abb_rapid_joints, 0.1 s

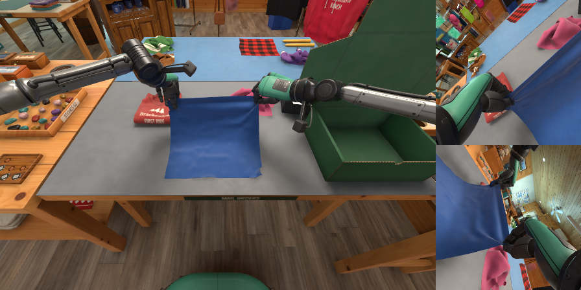R joints 90 54 -98 93 108 -12 -55, 634 -136 135, 58 14 -80, 31 87 37, 0, tips 14 43 124, 19 52 126, 4 50 126, -13 47 122, -28 49 109. L joints 89 41 -87 88 56 -62 52, 629 142 126, 0 -1 -100, -100 7 0, 0, tips 16 -43 125, 23 -51 126, 4 -48 125, -12 -47 122, -28 -49 109. Torso joints 251. Base. Head 0 43. Camera 133 0 500, 65 0 -76, 0 -100 0
T_ROB_R: MoveAbsJ [89.5,54.2,-98.2,92.8,107.6,-11.8,-54.9], vmax, fine, tool0;
T_ROB_R: g_MoveTo 0.0;
T_ROB_R: Set_thumb [14.4,42.9,124.3];
T_ROB_R: Set_index [19.0,52.0,125.8];
T_ROB_R: Set_middle [4.0,50.3,125.5];
T_ROB_R: Set_ring [-12.7,46.7,121.9];
T_ROB_R: Set_little [-27.9,49.1,109.1];
T_ROB_L: MoveAbsJ [88.9,40.6,-87.4,88.3,56.0,-61.6,51.8], vmax, fine, tool0;
T_ROB_L: g_MoveTo 0.0;
T_ROB_L: Set_thumb [15.6,-43.3,125.0];
T_ROB_L: Set_index [23.3,-51.1,125.9];
T_ROB_L: Set_middle [3.9,-48.2,125.3];
T_ROB_L: Set_ring [-12.4,-47.4,121.9];
T_ROB_L: Set_little [-27.7,-49.3,109.1];
Set_torso [251.1];
Set_base [0.0,0.0,0.0];
Set_head [-0.1,42.9];

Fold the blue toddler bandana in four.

T_ROB_R: MoveAbsJ [90.9,54.9,-99.8,94.1,106.0,-11.1,-52.6], vmax, fine, tool0;
T_ROB_R: Set_thumb [16.9,63.4,115.8];
T_ROB_R: Set_index [19.4,37.7,119.9];
T_ROB_R: Set_middle [4.6,43.5,122.0];
T_ROB_R: Set_ring [-12.7,46.7,121.8];
T_ROB_R: Set_little [-27.8,49.1,109.1];
T_ROB_L: MoveAbsJ [88.8,41.4,-87.4,90.0,54.8,-61.8,53.4], vmax, fine, tool0;
T_ROB_L: Set_thumb [17.7,-65.1,115.5];
T_ROB_L: Set_index [19.6,-38.4,120.6];
T_ROB_L: Set_middle [4.1,-42.8,122.5];
T_ROB_L: Set_ring [-12.4,-47.7,121.9];
T_ROB_L: Set_little [-27.1,-50.1,109.1];
Set_base [-0.1,0.0,0.0];
